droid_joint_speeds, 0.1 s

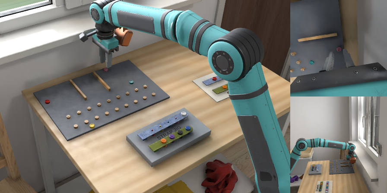R joints 9 28 75 0 76 96, 919 -133 50, 0 0 -100, 97 -26 0, 29. Base. Camera 91 809 923, 43 -64 -64, -81 -59 4

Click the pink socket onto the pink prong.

[0.00, 0.00, 0.00, 0.00, 0.00, 0.00, 0.73, 0.000, 0.000, 0.00]
